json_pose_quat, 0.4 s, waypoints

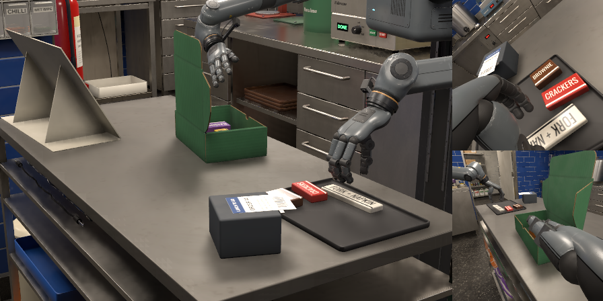R 454 -269 958, -47 45 -76, 57 81 12, 28, tips 58 103 74, 33 142 97, 6 153 101, -21 141 102. L 458 451 910, -1 1 -100, -97 -25 1, 51, tips 17 -13 123, 27 -80 125, 6 -81 125, -16 -81 121. Base. Camera 1140 1725 1404, -29 -91 -30, -95 31 -1
{"right": {"position": [0.454, -0.269, 0.958], "rotation": [0.306, -0.265, -0.901, -0.157], "gripper": 0.028, "thumb": [0.058, 0.103, 0.074], "index": [0.033, 0.142, 0.097], "middle": [0.006, 0.153, 0.101], "ring": [-0.021, 0.141, 0.102]}, "left": {"position": [0.458, 0.451, 0.910], "rotation": [0.001, 0.792, -0.611, -0.007], "gripper": 0.051, "thumb": [0.017, -0.013, 0.123], "index": [0.027, -0.080, 0.125], "middle": [0.006, -0.081, 0.125], "ring": [-0.016, -0.081, 0.121]}, "base": [0.000, 0.000, 0.000]}

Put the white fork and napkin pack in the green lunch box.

{"right": {"rotation": [0.307, -0.265, -0.900, -0.157], "gripper": 0.027, "thumb": [0.058, 0.104, 0.074], "ring": [-0.022, 0.143, 0.099]}, "left": {"position": [0.461, 0.450, 0.867], "rotation": [0.000, 0.792, -0.611, -0.006], "gripper": 0.043, "thumb": [0.017, -0.018, 0.123], "index": [0.027, -0.076, 0.125], "middle": [0.006, -0.077, 0.125], "ring": [-0.016, -0.077, 0.121]}}
